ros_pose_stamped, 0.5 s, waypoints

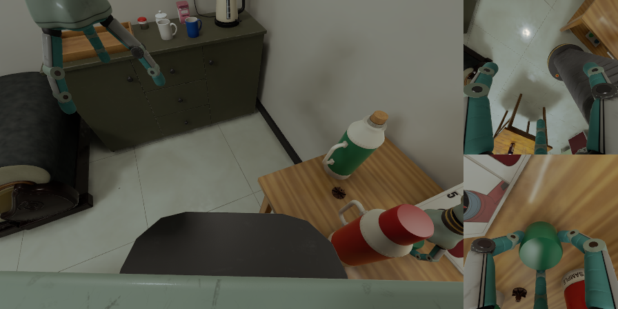R 241 -515 37, 0 1 -100, -52 85 0, 59, tips 0 -38 146, 33 19 146, -32 19 146. L 398 215 450, 0 0 -100, 0 -100 0, 142, tips 0 82 147, 71 -41 147, -71 -41 147. Base. Camera 97 0 655, 57 1 -82, 2 -100 0
right_pose: {position: {x: 0.2414, y: -0.5148, z: 0.0370}, orientation: {x: -0.271, y: 0.962, z: 0.002, w: 0.001}}
right_gripper: {position: 0.0594}
right_thumb: {thumb_x: 0.0000, thumb_y: -0.0376, thumb_z: 0.1458}
right_index: {index_x: 0.0327, index_y: 0.0195, index_z: 0.1462}
right_middle: {middle_x: -0.0323, middle_y: 0.0189, middle_z: 0.1462}
left_pose: {position: {x: 0.3977, y: 0.2147, z: 0.4501}, orientation: {x: 1.000, y: 0.001, z: -0.002, w: 0.000}}
left_gripper: {position: 0.1421}
left_thumb: {thumb_x: 0.0000, thumb_y: 0.0820, thumb_z: 0.1466}
left_index: {index_x: 0.0711, index_y: -0.0410, index_z: 0.1465}
left_middle: {middle_x: -0.0711, middle_y: -0.0410, middle_z: 0.1465}
base: {forward: 0.0000, left: 0.0000, turn_left: 0.000}

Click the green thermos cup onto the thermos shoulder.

right_pose: {position: {x: 0.2643, y: -0.4908, z: 0.1538}, orientation: {x: -0.272, y: 0.962, z: -0.002, w: 0.001}}
right_gripper: {position: 0.0447}
right_thumb: {thumb_x: 0.0000, thumb_y: -0.0062, thumb_z: 0.1325}
right_index: {index_x: -0.0066, index_y: -0.0038, index_z: 0.1236}
right_middle: {middle_x: 0.0066, middle_y: -0.0038, middle_z: 0.1240}
left_pose: {position: {x: 0.3971, y: 0.2147, z: 0.4504}, orientation: {x: 1.000, y: 0.001, z: -0.001, w: 0.001}}
base: {forward: -0.0001, left: -0.0002, turn_left: 0.000}
